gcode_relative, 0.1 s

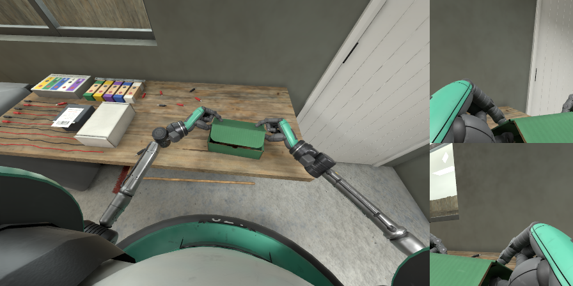R 458 -100 116, 30 85 -44, 80 3 60, 2, tips 14 34 123, 16 58 124, 7 45 63, -10 43 56, -22 42 51. L 475 47 115, 21 -87 -44, -80 11 -59, 0, tips 15 -36 123, 17 -53 124, 6 -45 63, -10 -43 56, -22 -42 51. Base. Head 8 53. Camera 91 10 529, 56 8 -82, 14 -99 -1

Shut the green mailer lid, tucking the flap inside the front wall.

T1 G91 G1 X0.0 Y0.0 Z0.0 A0.0 B0.0 C0.0 S6.9
T1 M100 (thumb) 0.4 -5.5 0.1
T1 M100 (index) -0.4 5.5 0.1
T1 M100 (middle) 0.1 0.2 1.2
T1 M100 (ring) -0.1 -0.2 1.4
T2 M100 (index) 0.3 1.1 0.1
